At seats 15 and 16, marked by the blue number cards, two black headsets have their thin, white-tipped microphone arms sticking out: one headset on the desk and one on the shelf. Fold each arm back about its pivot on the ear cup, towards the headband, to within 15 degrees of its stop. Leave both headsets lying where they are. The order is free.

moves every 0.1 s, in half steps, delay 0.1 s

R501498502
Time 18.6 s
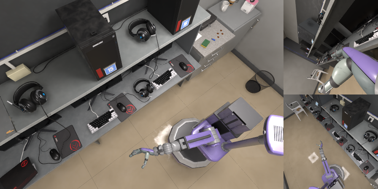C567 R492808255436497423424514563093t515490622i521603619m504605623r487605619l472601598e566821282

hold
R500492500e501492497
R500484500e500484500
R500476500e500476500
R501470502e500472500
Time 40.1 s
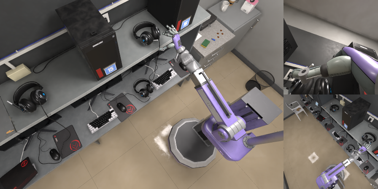C567 R539725454420515558504405530064t585484596i521563623m504564623r488605619l468609593e593751399

hold
hold
hold
hold
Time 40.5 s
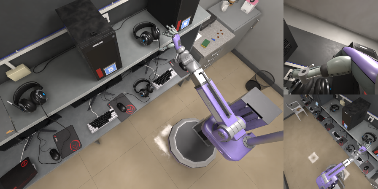C567 R539724454420515558504405530064t585484596i521563623m504564623r488605619l468609593e593751399

hold
hold
hold
hold
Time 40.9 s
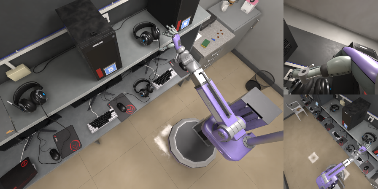C567 R539724454420515558504405530064t585484596i521563623m504564623r488605619l468609593e593751399

hold
hold
hold
hold
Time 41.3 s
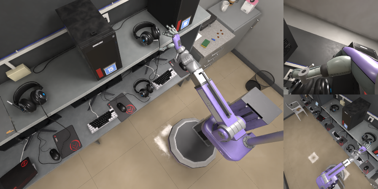C567 R539724454420515558504405530064t585484596i521563623m504564623r488605619l468609593e593751399

hold
hold
hold
hold
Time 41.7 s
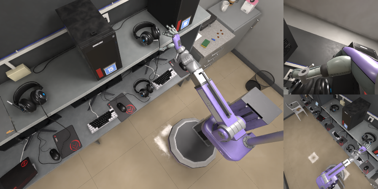C567 R539724454420515558504405530064t585484596i521563623m504564623r488605619l468609593e593751399

R491500505
R479502514
R468506522
R463508526500498500500
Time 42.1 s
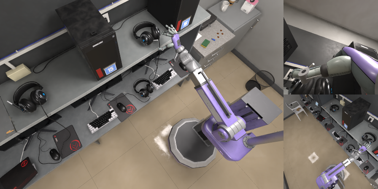C567 R537725455420515558504405530064t585484596i521563623m504564623r488605619l468609593e591751400

R460508529
R459508528499498498500
R458506524498496494500
R454506519495492491500
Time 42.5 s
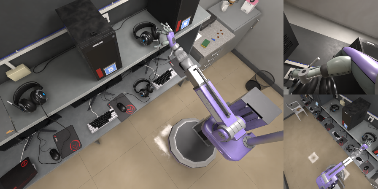C567 R529727462420516557503405530064t585484596i521563623m504564623r488605619l468609593e584752407

R450506514493490492500
R451508511493488492500
R455510510
R460512508498496494500
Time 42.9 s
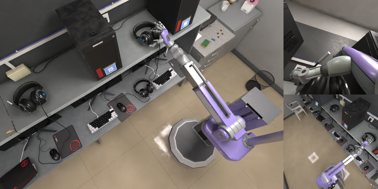C567 R518729465417523551496406534064t585484596i521563623m504564623r488605619l468609593e577750413

R466512506495496491500
R472514506491496488500
R479514501488494485500
R485514499487494481500
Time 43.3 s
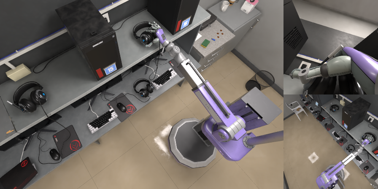C567 R510733468417531547488408538064t585484596i521563623m504564623r488605619l468609593e572749417

R489514498486494479500
R490518497486494479500i499500500m500499500
R490520497489494483500m500496499
R493520498491496488500m500492497
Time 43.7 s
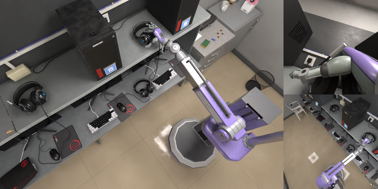C567 R509735467420544541476414545069t585484596i522569624m504568624r488605619l468609593e572744418

R494518500495498491500m500487496
Ri499491499
Ri499490499
hold
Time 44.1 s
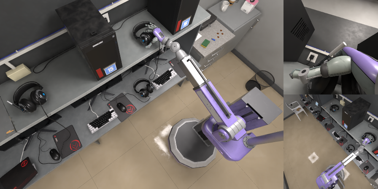C567 R509736467422549538471417547073t585484596i521575624m503570624r488605619l468609593e572743418

Ri500489499
hold
Rt506504496m501488496
R494510494t511510494
Rt510515495m501488497
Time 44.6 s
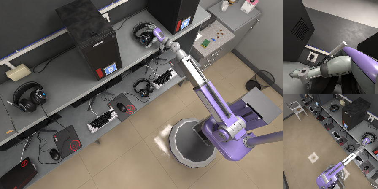C567 R509737468422549538471417547072t587485595i521575624m503570624r488605619l468609593e572743418

Rt508518495
Rt508521496
Rt502536499
Rt498538499
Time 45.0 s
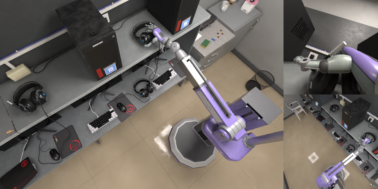C567 R509737467422549538471417548051t600506587i521575624m503570625r488605619l468609593e572743418

Rt491541497
Rt483538498m501487496
Rt478534498
Rt475530497
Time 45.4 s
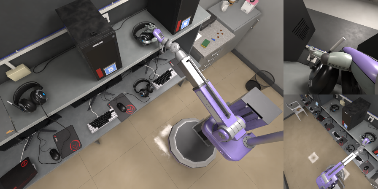C567 R508737467422548539471416546015t595544587i522577624m502571625r488605619l469609593e572744418

Rt475527496
Rt477523496
hold
hold
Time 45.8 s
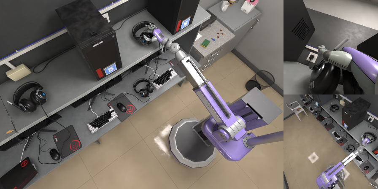C567 R508737467422548540471416546000t574570584i521578624m502573626r488605619l468609593e572744418

hold
hold
hold
hold
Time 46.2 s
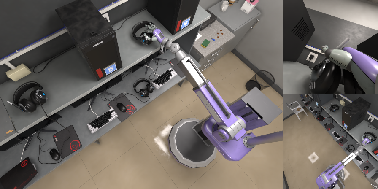C567 R509737467422548540472416546000t568576583i521578624m502573626r488606619l468609593e572744418

hold
hold
hold
R494502496488496491500
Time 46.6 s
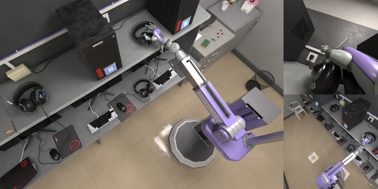C567 R509737467422548540472416546000t568576583i521578624m502573626r488606619l468609593e572744418

R492498496481496483500
R490496497473496473500
R491494499468496469500
R492492501465496468500
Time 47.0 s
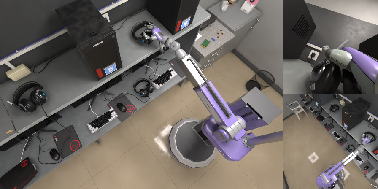C567 R508737467426557535464422552000t566578583i521577624m502573626r488606619l468609593e571738418

R494492500465496468500
R494492500464494466500
R494492502464492466500
R495492504465490468500
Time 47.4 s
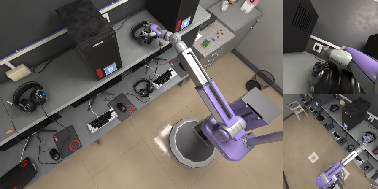C567 R508735467439576521450442564000t566578583i521576624m502574626r488606619l468609593e568723422

R496494506466490470500
R490504508472494470500
R483516512481498471500
R477526513489500474500
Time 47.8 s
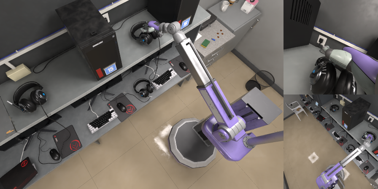C567 R508733468455589505438465571000t565578583i521574624m502572625r488606619l468609593e563710430

R475534513491502480500
R476540515493504481500
R478544514494504483500
R479548514495504485500
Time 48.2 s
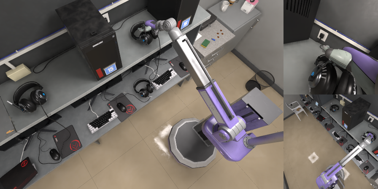C567 R505735470466594505437474573000t566579582i521571624m502566623r488606619l468609593e555707432

R485544512496502489500
R493534509
Rt500499493i499493499l497499501
R498522507t506496493i499494499
